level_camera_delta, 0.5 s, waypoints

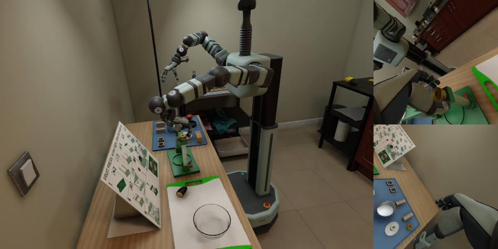R -135 372 1415, -3 99 -12, -91 -8 -41, 81, tips 13 -10 103, 18 89 104, 3 90 105, -11 90 102. L -50 482 838, 1 100 0, -83 1 -56, 41, tips 13 -13 104, 20 -66 106, 5 -66 105, -9 -34 55. Base. Camera 1529, -3 45 89, 100 7 0

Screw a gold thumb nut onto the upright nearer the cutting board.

R501500499 L501500502500500501498t500498500i500502500m500502500r500500500 B500500500
